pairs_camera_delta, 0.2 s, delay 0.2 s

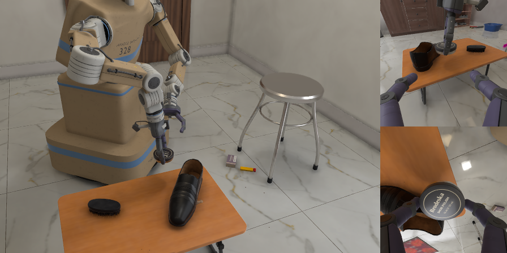R -97 98 1242, 14 85 51, 1 -51 86, 69, tips 0 -45 146, 0 40 146. L -88 12 1375, -1 72 -69, -100 -3 -2, 90, tips 0 54 146, 0 -53 146. Camera 1089, 4 -86 -51

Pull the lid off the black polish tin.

R: position x=+6 y=-49 z=+55 rotation rx=+0.1 ry=-0.7 rz=+0.2 grip=-15 thumb thumb_x=+0 thumb_y=+34 thumb_z=-7 index index_x=+0 index_y=-45 index_z=-15 | L: position x=+0 y=+16 z=-19 grip=-1 thumb thumb_x=+0 thumb_y=+0 thumb_z=+0 index index_x=+0 index_y=+0 index_z=+0
